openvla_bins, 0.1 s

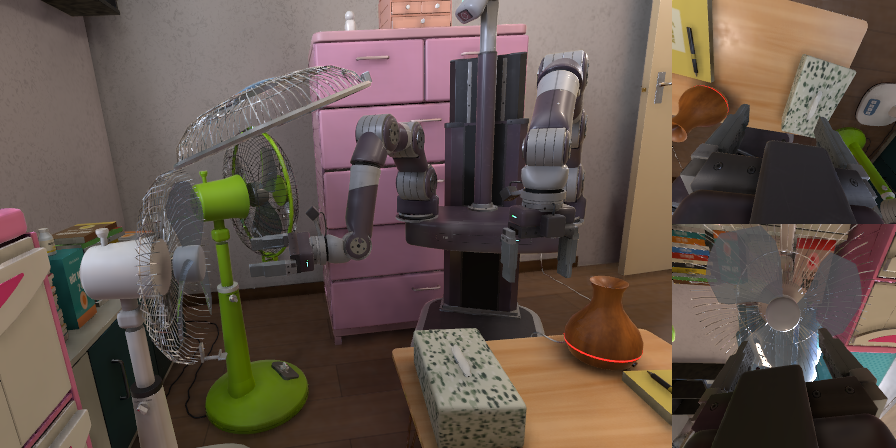R -175 71 844, -99 10 -13, 16 48 -86, 94. L 369 87 707, 6 97 25, -100 7 -4, 94. Camera 917, -6 -97 -25

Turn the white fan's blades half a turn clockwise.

128 128 128 128 128 128 255 128 128 128 128 128 128 255
